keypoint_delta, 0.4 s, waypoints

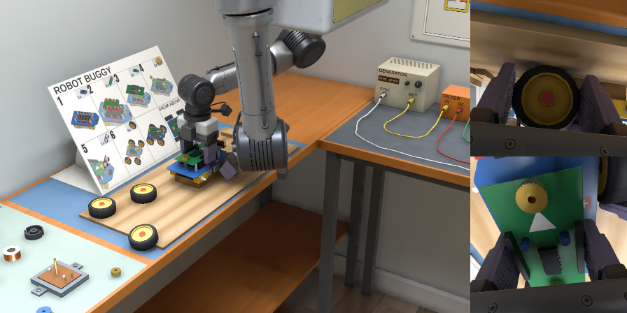R -100 746 1533, 0 100 0, 82 0 -57, 63. L -6 786 1532, -50 79 35, -57 0 -82, 63. Base. Camera 1672, 0 44 90, 100 1 0

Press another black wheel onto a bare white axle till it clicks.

R500500500512500491487500509 L502501498507500510493500490 B500500500
